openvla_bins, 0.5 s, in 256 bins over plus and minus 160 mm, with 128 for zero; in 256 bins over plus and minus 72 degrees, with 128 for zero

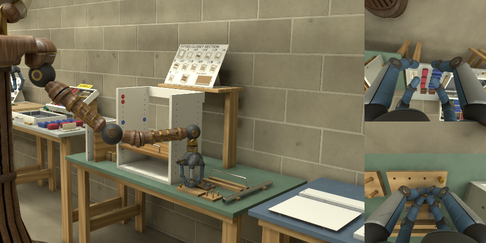R 49 333 2222, -2 99 17, -2 -17 98, 6, tips 0 -13 179, 12 0 179, 0 12 179, -13 0 178. L -1132 -220 2811, 10 94 32, -98 14 -11, 50, tips 0 35 179, 35 0 179, 0 -35 179, -35 0 179. Base. Camera 726, 2 -99 -16

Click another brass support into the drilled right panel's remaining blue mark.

129 115 126 128 128 128 0 128 128 128 128 128 128 128 128 128 128 128 128 128 128 128 128 128 128 66 128 128 128 128 128 128 128 128 128 128 128 128 128 128 128
